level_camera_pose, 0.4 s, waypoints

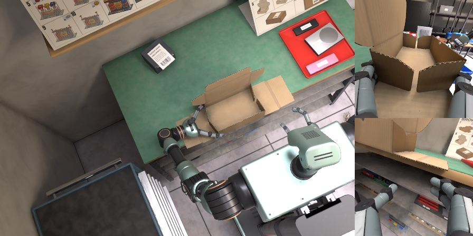R 286 1790 502, -72 17 67, 63 -25 74, 69, tips 0 -43 146, 12 42 147, -12 42 147. L -59 1718 493, 89 19 42, 43 -4 -90, 126, tips 0 86 138, 12 -79 144, -12 -80 143. Base. Camera 2571, -12 95 28, 99 13 0
R572948375428517567563475574069t500500500i500500500m500500500 L485929373589519542543496410126t500500500i500500500m500500500 B500500500

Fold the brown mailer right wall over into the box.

R568947383428518567562474574069 L485930373589519542543496410126t500485507i500516506m500511504
